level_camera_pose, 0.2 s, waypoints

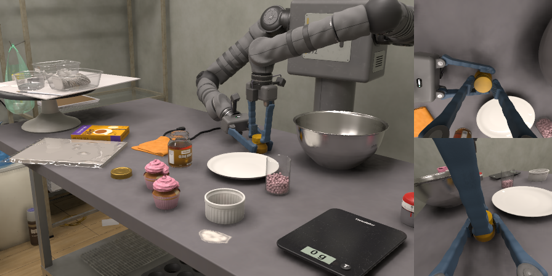R 165 441 1318, 49 30 -82, -86 0 -52, 45. L 161 408 1324, -1 100 1, 54 1 -84, 42. Camera 463, 0 30 95, 100 0 0
R541610579549530418414500448045 L540602581499600501554501416042

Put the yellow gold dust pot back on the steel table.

R541610580551531420416500446074 L541602580500600500552500415026
